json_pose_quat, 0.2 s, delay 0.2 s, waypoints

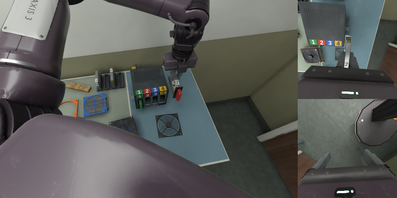R 64 -368 770, 0 0 -100, 0 100 0, 110. L 497 115 1034, 1 0 -100, 61 -80 0, 14. Base. Head 29 60. Camera 113 32 1502, 44 24 -87, 48 -88 0
{"right": {"position": [0.064, -0.368, 0.770], "rotation": [0.001, 0.000, -1.000, 0.000], "gripper": 0.110}, "left": {"position": [0.497, 0.115, 1.034], "rotation": [0.001, 0.948, 0.319, 0.003], "gripper": 0.014}, "base": [0.000, 0.000, 0.000], "head": [0.498, 1.045]}

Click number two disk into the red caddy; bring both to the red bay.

{"left": {"position": [0.404, 0.122, 1.025], "rotation": [0.000, 0.949, 0.315, 0.000], "gripper": 0.000}}
